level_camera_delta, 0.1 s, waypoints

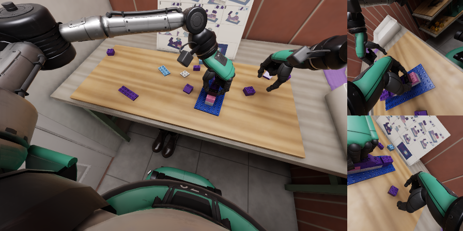R 306 326 313, 0 100 1, -15 -1 99, 32, tips 16 15 124, 15 79 125, 6 43 74, -10 40 66, -22 39 60. L 128 341 287, -1 100 2, -92 -1 39, 17, tips 14 -24 124, 15 -67 125, 6 -45 62, -10 -43 56, -22 -41 51. Base. Camera 421, -4 87 49, 100 4 0

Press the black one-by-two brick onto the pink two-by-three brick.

R501500500500500500501t500501500i500500500m500500500r500500500l500500500 L500501500500500500499t500499500i500500500m500500500r500500500l501500501 B500500500
